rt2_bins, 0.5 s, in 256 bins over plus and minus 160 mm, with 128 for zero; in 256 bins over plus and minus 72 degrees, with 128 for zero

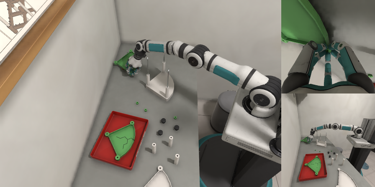R 873 -120 41, 33 17 -93, -42 91 2, 16, tips 0 -17 146, 14 -5 145, 9 13 146, -9 11 145, -14 -5 145. Base. Camera 233 787 1110, 34 -54 -77, -88 -48 -5

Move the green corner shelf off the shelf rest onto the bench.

0 126 128 147 127 127 128 255 128 134 123 121 130 121 124 122 121 133 122 121 136 131 120 128 128 128
